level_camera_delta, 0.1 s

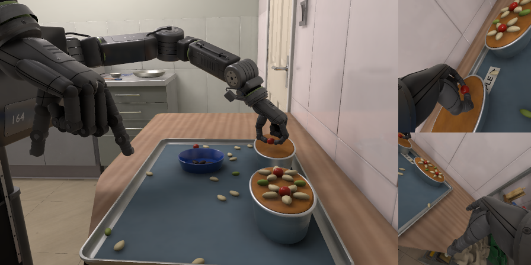R -129 107 322, 0 100 0, 100 0 -7, 61, tips 12 -11 103, 13 89 104, 5 36 62, -8 33 55, -18 33 50. L 182 264 780, -1 100 0, -83 0 56, 8, tips 14 -24 91, 15 -52 92, 5 -37 56, -8 -34 51, -18 -34 45. Base. Camera 1273, -1 28 96, 100 2 0

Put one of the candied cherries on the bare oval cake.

R500500500500500500499t500501500i500499500m500500500l500500500 L516499517500500499492t500497499i501504498m500500500r500500500l500500500 B500500500
